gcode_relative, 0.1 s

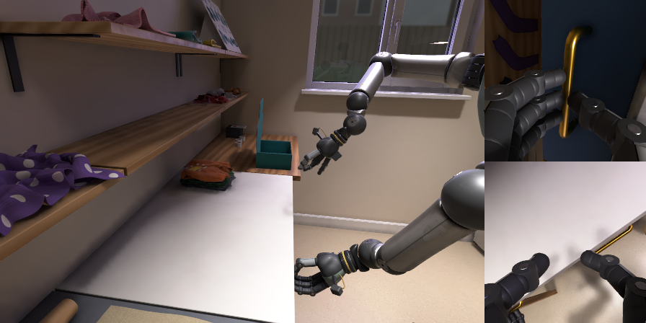R 605 -216 906, 67 1 -74, -41 -82 -39, 30, tips 0 -25 145, 23 103 129, 0 23 147, -23 103 129. L 618 130 676, 86 2 -51, 51 1 86, 2, tips 0 11 144, 23 -9 145, 0 -8 146, -23 -8 146. Base. Camera 650 832 1268, 18 -93 -32, -98 -19 2

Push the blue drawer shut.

T1 G91 G1 X0.0 Y0.0 Z0.0 A0.0 B0.0 C0.0 S29.7
T2 G91 G1 X1.1 Y-0.1 Z-0.1 A0.0 B0.0 C0.0 S0.0
